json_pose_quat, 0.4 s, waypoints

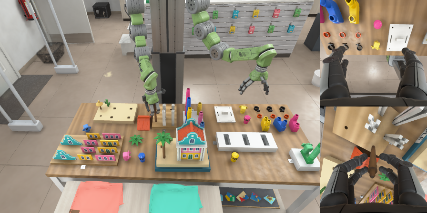R 578 -69 131, -1 0 -100, 86 51 0, 27, tips 19 -21 146, 18 21 147, -18 21 147, -18 -22 147. L 464 538 202, 0 0 -100, 0 -100 0, 126, tips 18 74 147, 18 -74 147, -18 -74 147, -18 74 147. Base. Camera 1461 71 986, -73 -8 -68, -6 100 -4
{"right": {"position": [0.578, -0.069, 0.131], "rotation": [0.004, -0.497, -0.868, 0.000], "gripper": 0.027, "thumb": [0.019, -0.021, 0.146], "index": [0.018, 0.021, 0.147], "middle": [-0.018, 0.021, 0.147], "ring": [-0.018, -0.022, 0.147]}, "left": {"position": [0.464, 0.538, 0.202], "rotation": [0.000, 1.000, 0.000, 0.000], "gripper": 0.126, "thumb": [0.018, 0.074, 0.147], "index": [0.018, -0.074, 0.147], "middle": [-0.018, -0.074, 0.147], "ring": [-0.018, 0.074, 0.147]}, "base": [0.000, 0.000, 0.000]}

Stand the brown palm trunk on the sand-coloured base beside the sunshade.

{"right": {"position": [0.578, -0.069, 0.129], "rotation": [0.002, -0.497, -0.868, -0.002], "thumb": [0.019, -0.021, 0.147], "ring": [-0.018, -0.020, 0.147]}, "left": {"position": [0.464, 0.537, 0.202]}}
